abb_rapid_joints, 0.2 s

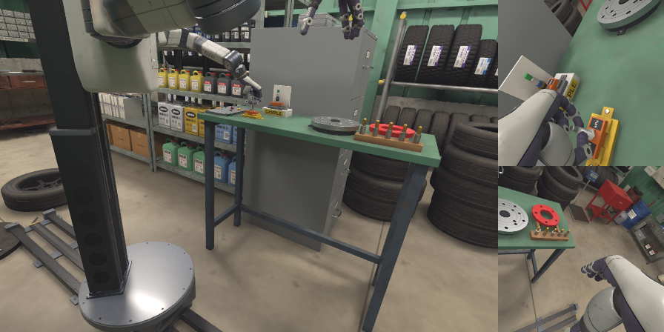R joints 90 56 -55 105 72 -98 42, 555 -286 1209, 0 0 -100, 100 0 0, 96, tips 15 -12 123, 21 106 124, 4 106 125, -13 107 122, -28 104 102. L joints 106 69 -123 115 52 -51 65, 537 327 940, -1 1 -100, -100 -4 1, 0, tips 18 -36 106, 19 -56 108, 6 -44 64, -10 -41 57, -21 -41 52. Torso joints 711. Base. Camera 228 -903 1129, 23 90 -38, 97 -22 5
T_ROB_R: MoveAbsJ [90.4,56.1,-55.5,105.0,71.9,-97.6,41.7], vmax, fine, tool0;
T_ROB_R: g_MoveTo 96.0;
T_ROB_R: Set_thumb [14.9,-12.0,123.1];
T_ROB_R: Set_index [21.1,105.6,124.2];
T_ROB_R: Set_middle [3.9,106.3,125.3];
T_ROB_R: Set_ring [-12.5,106.7,121.6];
T_ROB_R: Set_little [-28.1,104.4,102.2];
T_ROB_L: MoveAbsJ [106.2,68.8,-123.1,115.2,52.5,-50.7,64.8], vmax, fine, tool0;
T_ROB_L: g_MoveTo 0.0;
T_ROB_L: Set_thumb [18.4,-35.5,106.2];
T_ROB_L: Set_index [19.4,-55.7,107.8];
T_ROB_L: Set_middle [6.3,-43.7,63.8];
T_ROB_L: Set_ring [-10.2,-41.0,57.3];
T_ROB_L: Set_little [-21.4,-40.8,52.0];
Set_torso [710.9];
Set_base [0.0,0.0,0.0];

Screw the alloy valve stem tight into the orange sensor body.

T_ROB_R: MoveAbsJ [90.5,56.1,-55.5,104.9,71.9,-97.6,41.6], vmax, fine, tool0;
T_ROB_L: MoveAbsJ [109.0,70.8,-126.5,110.1,71.0,-37.1,30.0], vmax, fine, tool0;
T_ROB_L: Set_thumb [18.3,-40.5,104.1];
T_ROB_L: Set_index [20.0,-50.0,104.7];
T_ROB_L: Set_middle [6.3,-44.8,63.1];
T_ROB_L: Set_ring [-10.4,-41.3,57.2];
T_ROB_L: Set_little [-20.9,-40.8,51.8];
